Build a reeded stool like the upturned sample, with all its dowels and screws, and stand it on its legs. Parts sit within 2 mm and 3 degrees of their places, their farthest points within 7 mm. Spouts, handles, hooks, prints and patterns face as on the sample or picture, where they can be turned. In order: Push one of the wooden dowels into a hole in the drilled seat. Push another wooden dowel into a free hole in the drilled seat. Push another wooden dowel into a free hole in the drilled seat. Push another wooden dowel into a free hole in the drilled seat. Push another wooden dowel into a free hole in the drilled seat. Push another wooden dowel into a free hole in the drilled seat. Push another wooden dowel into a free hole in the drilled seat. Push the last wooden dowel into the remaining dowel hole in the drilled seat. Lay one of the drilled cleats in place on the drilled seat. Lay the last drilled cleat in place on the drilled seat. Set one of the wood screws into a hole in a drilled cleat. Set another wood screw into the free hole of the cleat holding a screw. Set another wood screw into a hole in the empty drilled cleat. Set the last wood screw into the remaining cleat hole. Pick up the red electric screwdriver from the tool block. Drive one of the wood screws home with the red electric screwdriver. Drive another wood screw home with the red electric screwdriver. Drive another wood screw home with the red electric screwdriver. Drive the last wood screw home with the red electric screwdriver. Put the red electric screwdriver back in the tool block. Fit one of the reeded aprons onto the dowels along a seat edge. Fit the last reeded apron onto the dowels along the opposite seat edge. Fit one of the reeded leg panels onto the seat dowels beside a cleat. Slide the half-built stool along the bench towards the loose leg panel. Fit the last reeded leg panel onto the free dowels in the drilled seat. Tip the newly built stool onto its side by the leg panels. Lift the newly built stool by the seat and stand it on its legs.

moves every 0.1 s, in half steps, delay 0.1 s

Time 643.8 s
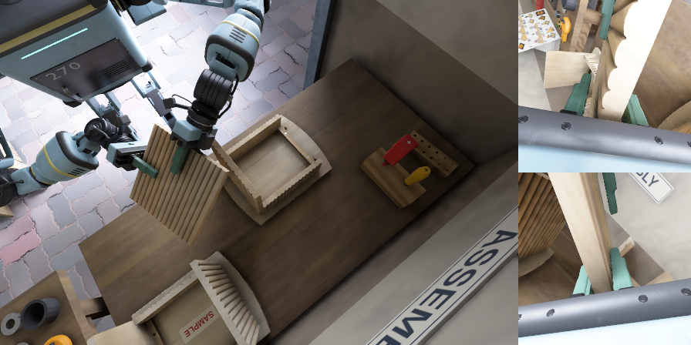C570 R424659307582500442467418453018e312664303 L439654308451559436533581549038e488619417

hold
hold
hold
hold
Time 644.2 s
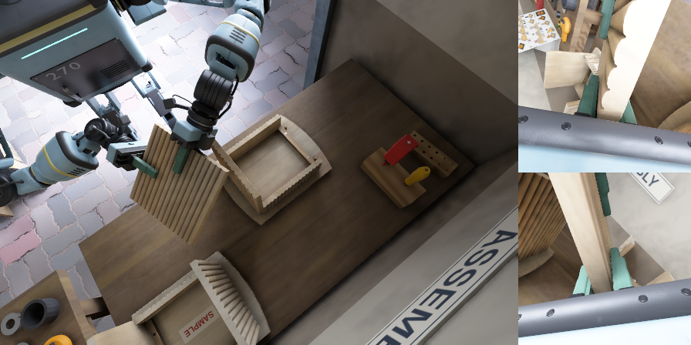C570 R424659307582500443467418453018e311664303 L439654307450559436533581549018e488619417

hold
R500498500500500500526
hold
L500496500
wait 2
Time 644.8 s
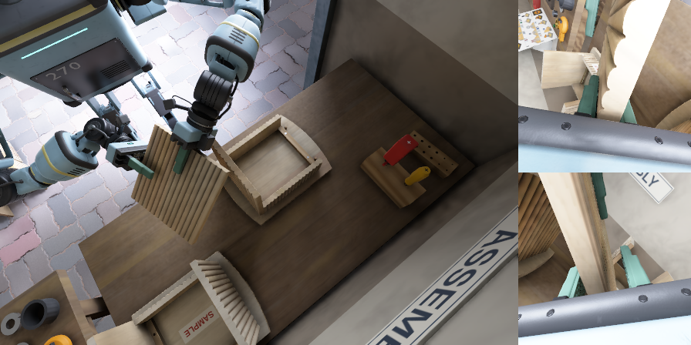C570 R424658307582500443467418453044e312664302 L439655308451560437534580550018e488619417

hold
R489502508
R469502522
R449500536e470508502
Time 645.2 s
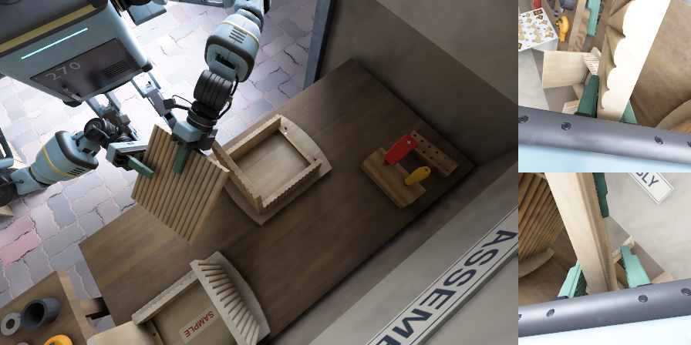C570 R422659308582500443467418453044e310665303 L439655307451560437534580550018e488619417

R432498546e462510502
R433500544e462514505 L502484503500496503500
R448502534e470514506 L511462509502490506500
R469498522 L522430514503482508500
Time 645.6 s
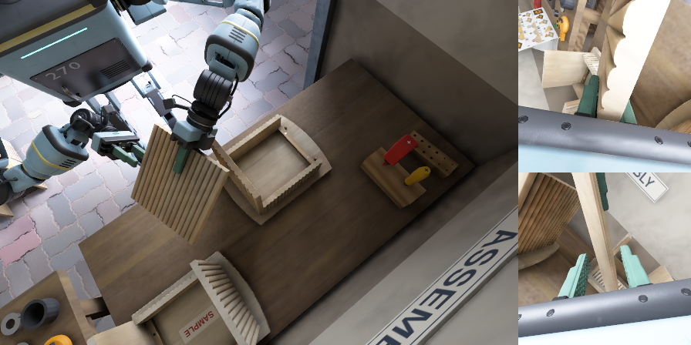C570 R409659317582500443467418453044e302667304 L440653308452561437532579552018e488617418

R487500509 L528410519507474510500
L533396523508470511500e500448532
L533392523508470514500e499450533
L534394525508468514500e498456528
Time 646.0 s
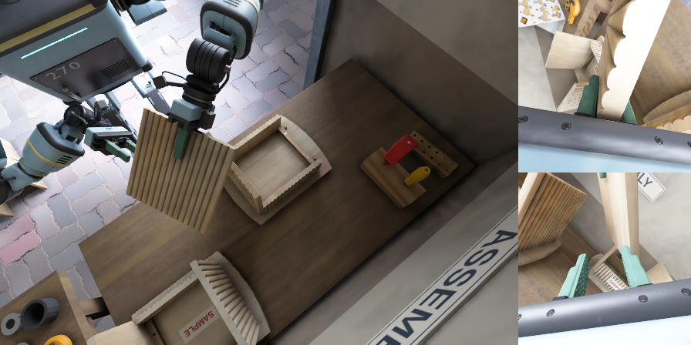C570 R406659319582500443467418453044e301668304 L447634312461562432515577562018e488606424

L534392525509468513500e493456522
L536404524509468513500e493460522
L537418525508468514500e492464520
L540436526508468514500
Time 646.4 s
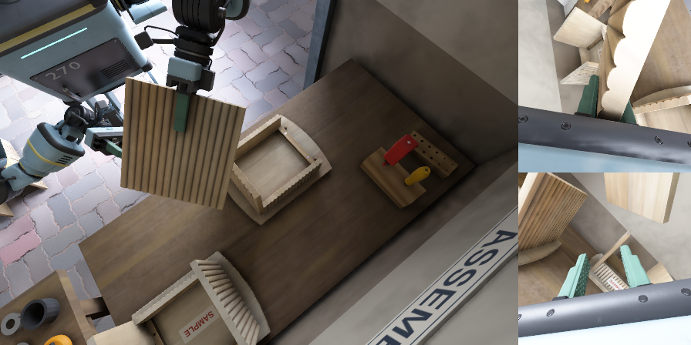C570 R406659319582500443467418453044e301668304 L454613317473566430492571570018e487597429

L541460527509468513500
L541478527509466513500
L542492529509466513500
L541498530509468513500
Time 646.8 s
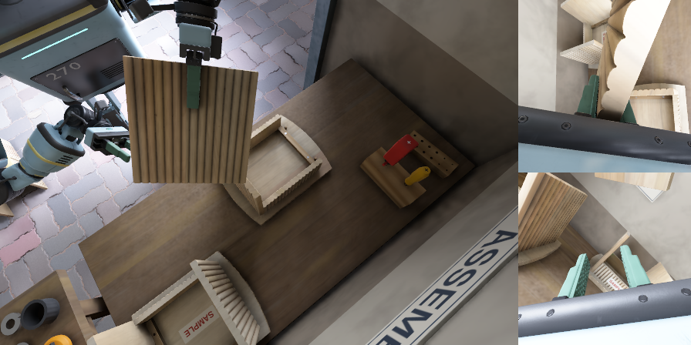C570 R406659319582500443467418453044e301668304 L464605323485570430467563570018e486594433

L541500530511468512500
L541498530511468512500e498492521
L542498529508468511500e498492521
L542498529508468511500e498496518
